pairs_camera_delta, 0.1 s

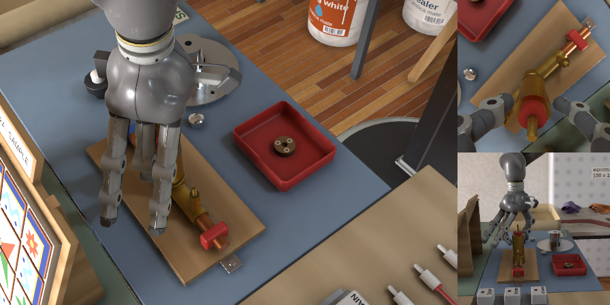R -88 -10 704, 0 59 81, -21 79 -58, 52, tips 0 -39 176, 30 125 157, 0 37 178, -30 125 157. Camera 1515, 0 -59 -80

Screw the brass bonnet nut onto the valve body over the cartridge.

position x=+1 y=+0 z=+0 rotation rx=+0.0 ry=-15.3 rz=-20.7 grip=+1 thumb thumb_x=+0 thumb_y=+1 thumb_z=+0 index index_x=+0 index_y=-1 index_z=+0 middle middle_x=+0 middle_y=+0 middle_z=+0 ring ring_x=+0 ring_y=+0 ring_z=+0
